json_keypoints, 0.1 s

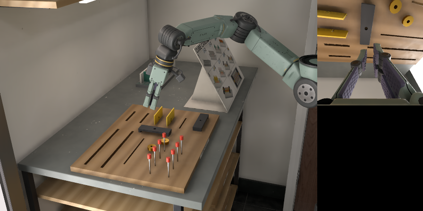R 781 147 143, 31 7 -95, -4 100 6, 13. Base. Camera 423 1305 690, 25 -87 -42, -96 -26 -3
{"arm": {"points": [744.5, 138.9, 256.5, 782.0, 130.7, 141.6, 780.6, 163.9, 143.6]}, "base": [0.0, 0.0, 0.000]}

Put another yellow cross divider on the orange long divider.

{"arm": {"points": [741.8, 128.9, 260.8, 766.4, 108.0, 143.6, 776.7, 144.5, 145.4]}, "base": [0.1, -0.1, 0.000]}
